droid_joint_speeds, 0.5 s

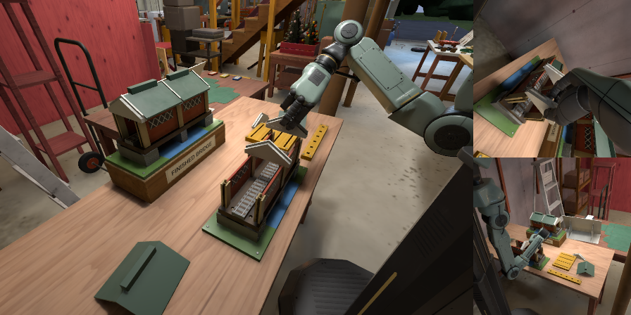R joints -44 -5 127 46 -106 -101, 231 348 204, 20 41 -89, -91 42 -1, 13, tips 20 40 149, 31 73 150, 8 72 150, -13 52 67. Torso joints 783. Base. Camera -385 478 508, 81 4 -59, 6 -100 2

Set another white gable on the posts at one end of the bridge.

[0.00, -0.01, -0.07, -0.02, 0.03, -0.08, 1.00, 0.000, 0.000, 0.000, 0.000, 0.000, 0.000, 0.000, 0.000, 0.000, 0.000, 0.000, 0.000, 0.000, 0.000, 0.000, 0.000]
